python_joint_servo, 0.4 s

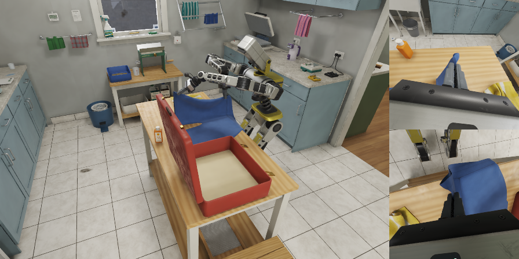R joints 108 33 -89 124 -70 76 -95, 309 -27 1000, -2 26 -97, -9 96 26, 4. L joints 113 7 -109 64 -103 46 54, 678 -23 1093, 78 -23 -59, -29 -96 0, 4. Torso joints 357. Base. Camera 1054 1481 1818, -26 -79 -56, -95 32 -1
right.servo_j([1.885, 0.581, -1.553, 2.156, -1.225, 1.323, -1.660])
right.gripper.move(0.004)
left.servo_j([1.979, 0.127, -1.905, 1.122, -1.799, 0.807, 0.934])
left.gripper.move(0.004)
torso.move(0.357)
base.move(0.000, 0.000, 0.000)

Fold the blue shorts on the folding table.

right.servo_j([1.906, 0.648, -1.569, 2.198, -1.214, 1.316, -1.636])
right.gripper.move(0.000)
left.servo_j([1.952, 0.039, -1.874, 1.026, -1.762, 0.800, 0.864])
left.gripper.move(0.006)
base.move(0.000, 0.000, 0.046)
